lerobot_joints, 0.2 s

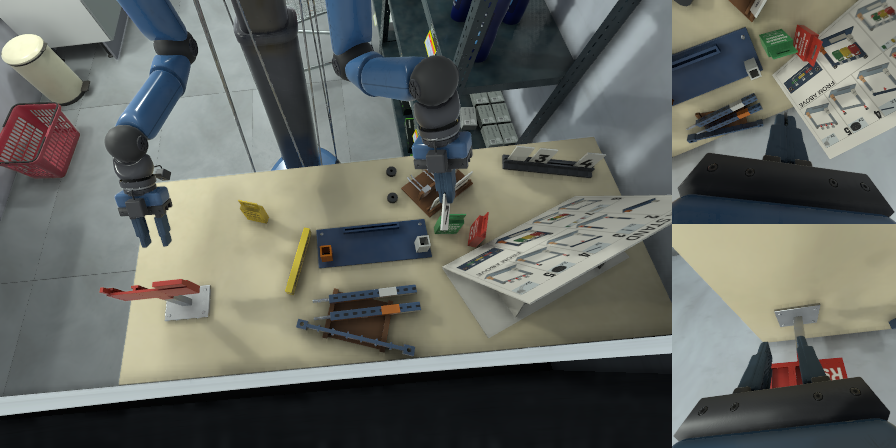R joints 8 -16 119 3 -61 -10, 482 -260 136, 67 -4 -74, -1 100 -7, 36. L joints 24 0 128 1 -95 -50, 474 389 240, 51 21 -84, 32 85 41, 3. Torso joints 832. Base. Camera 774 187 848, -39 -3 -92, 6 100 -6
{"right_j1.pos": 7.9, "right_j2.pos": -15.6, "right_j3.pos": 118.7, "right_j4.pos": 3.1, "right_j5.pos": -61.4, "right_j6.pos": -10.3, "right_grip.pos": 39, "left_j1.pos": 24.4, "left_j2.pos": -0.4, "left_j3.pos": 128.0, "left_j4.pos": 1.1, "left_j5.pos": -94.5, "left_j6.pos": -49.7, "left_grip.pos": 3, "t1.pos": 831.6, "forward.pos": 0.0, "left.pos": 0.0, "turn_left.pos": 0.0}

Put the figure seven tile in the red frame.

{"right_j1.pos": 7.9, "right_j2.pos": -15.6, "right_j3.pos": 118.7, "right_j4.pos": 3.2, "right_j5.pos": -61.4, "right_j6.pos": -10.4, "right_grip.pos": 39, "left_j1.pos": 17.7, "left_j2.pos": 1.5, "left_j3.pos": 129.0, "left_j4.pos": 2.3, "left_j5.pos": -98.2, "left_j6.pos": -30.7, "left_grip.pos": 0, "t1.pos": 831.6, "forward.pos": 0.0, "left.pos": 0.0, "turn_left.pos": 0.0}
